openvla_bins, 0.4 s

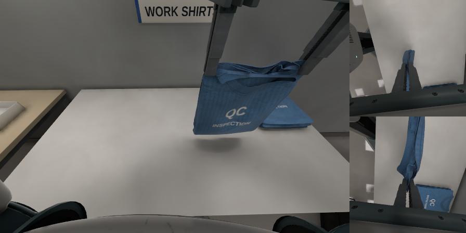R 323 -123 294, 0 66 75, -2 -75 66, 8. L 88 -119 289, 0 66 75, -2 -75 66, 7. Base. Head 3 49. Camera 537, 0 -66 -75

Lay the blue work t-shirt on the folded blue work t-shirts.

128 128 128 128 128 128 12 128 128 128 128 128 128 12 150 32 128 128 128
